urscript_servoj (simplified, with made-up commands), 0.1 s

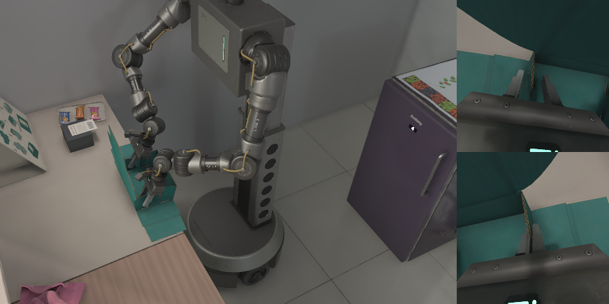R joints 48 19 -115 87 -12 -66 129, 458 -125 35, 58 -4 -81, -7 -100 0, 2. L joints 12 12 -47 84 1 -63 42, 487 94 47, 45 -7 -89, -12 -99 2, 37. Torso joints 909. Base. Camera 854 1274 1457, -39 -61 -69, -86 51 3
right: servoj([0.8464, 0.3295, -2.0139, 1.5176, -0.2146, -1.1541, 2.2446])
right: rq_move(250)
left: servoj([0.2063, 0.2018, -0.8159, 1.4727, 0.0124, -1.0941, 0.7247])
left: rq_move(168)
set_torso([0.909])
set_base([0.000, 0.000, 0.0000])

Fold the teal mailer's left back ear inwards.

right: servoj([0.8377, 0.3293, -1.9983, 1.4928, -0.2348, -1.1121, 2.2416])
right: rq_move(255)
left: servoj([0.2090, 0.2150, -0.8199, 1.4725, 0.0194, -1.0991, 0.7175])
set_base([0.000, 0.000, 0.0002])
